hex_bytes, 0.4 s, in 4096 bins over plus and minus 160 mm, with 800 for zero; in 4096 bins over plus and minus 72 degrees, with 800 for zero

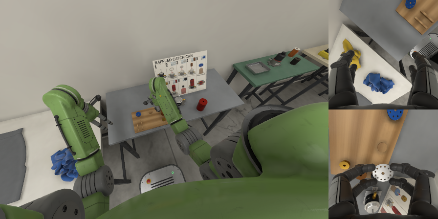R -59 664 458, -10 98 18, -58 -21 79, 27, tips 18 -23 130, 18 21 130, -18 20 130, -18 -21 130. L -359 540 289, -10 97 24, 81 22 -54, 126, tips 18 74 147, 18 -74 147, -18 -74 147, -18 74 147. Base. Head -17 57. Camera 736, 0 84 54, 100 0 0

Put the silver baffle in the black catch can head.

40478E5D976A7927F6E6B8008008008008008008008008008008008008028057FC800800800000800800800800800800800800800800800800800800800800800
